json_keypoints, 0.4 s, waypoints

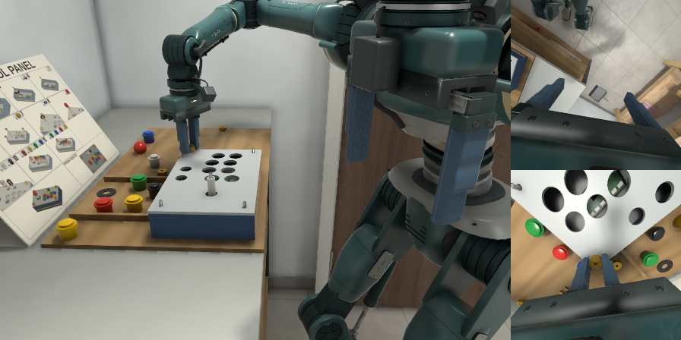R 423 -293 81, 0 0 -100, 79 61 0, 22. L 335 289 256, 0 0 -100, 0 100 0, 110. Base. Camera 546 537 401, -29 -86 -42, -95 32 -1
{"right": {"points": [422.6, -292.7, 201.2, 406.0, -305.3, 81.2, 439.2, -279.7, 81.3]}, "left": {"points": [334.8, 289.4, 375.8, 334.8, 354.4, 255.8, 334.8, 224.4, 255.8]}, "base": [0.0, 0.0, 0.000]}

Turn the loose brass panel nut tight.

{"right": {"points": [423.0, -292.3, 201.6, 407.1, -288.0, 81.6, 439.2, -296.4, 81.7]}, "left": {"points": [334.9, 289.5, 375.7, 334.9, 354.5, 255.7, 334.9, 224.5, 255.7]}, "base": [-0.2, 0.2, 0.000]}
